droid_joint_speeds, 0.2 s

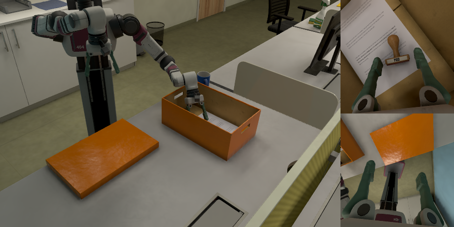R joints 110 3 10 -156 113 -154, 528 38 1147, 0 1 -100, -3 -100 -1, 100. L joints 6 41 94 34 -69 -165, 469 476 797, 50 9 -86, 17 -98 0, 78. Torso joints 730. Camera 1595 25 1683, -79 21 -58, 25 97 2

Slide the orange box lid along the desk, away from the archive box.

[-0.10, -0.05, 0.12, 0.13, -0.17, 0.51, 0.40, 0.00, 0.38, 0.43, 0.28, -0.32, 0.31, 0.22, 0.000]
